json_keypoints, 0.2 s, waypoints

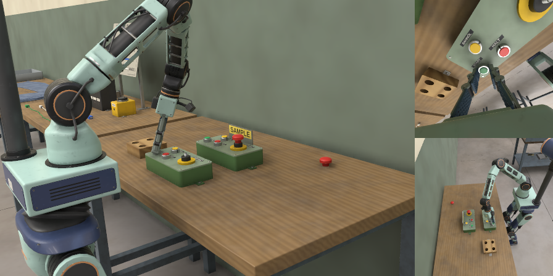R 386 272 85, -26 19 -95, -55 -83 -1, 28. Base. Camera -275 -1117 522, 51 82 -27, 84 -54 -7
{"arm": {"points": [418.0, 249.8, 198.7, 399.5, 292.4, 85.4, 372.9, 252.3, 84.9]}, "base": [0.0, 0.0, 0.000]}

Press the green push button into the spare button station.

{"arm": {"points": [417.5, 250.4, 195.0, 396.5, 288.9, 81.6, 375.2, 256.9, 81.2]}, "base": [-0.2, 0.0, 0.000]}
